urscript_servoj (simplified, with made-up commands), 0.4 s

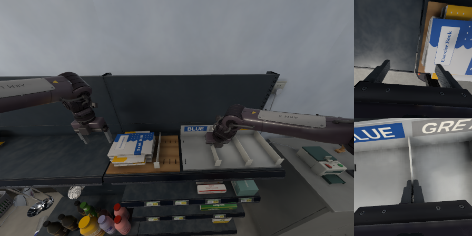R joints 109 45 -117 100 -59 -11 -36, 592 -220 1093, 43 -1 -90, -1 -100 0, 2. L joints 131 39 -143 79 -72 35 -58, 558 353 1182, 0 0 -100, 0 -100 0, 100. Torso joints 867. Base. Camera 146 -4 1595, 81 -4 -58, -4 -100 0
right: servoj([1.8937, 0.7927, -2.0507, 1.7536, -1.0284, -0.1869, -0.6314])
right: rq_move(250)
left: servoj([2.2873, 0.6734, -2.4912, 1.3835, -1.2564, 0.6070, -1.0163])
left: rq_move(23)
set_torso([0.867])
set_base([0.000, 0.000, 0.0000])

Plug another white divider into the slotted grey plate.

right: servoj([1.8861, 0.7862, -2.0604, 1.7420, -1.0169, -0.1843, -0.6358])
right: rq_move(255)
left: servoj([2.2871, 0.6713, -2.4915, 1.3803, -1.2574, 0.6095, -1.0178])
set_torso([0.866])
set_base([0.000, 0.000, -0.0004])
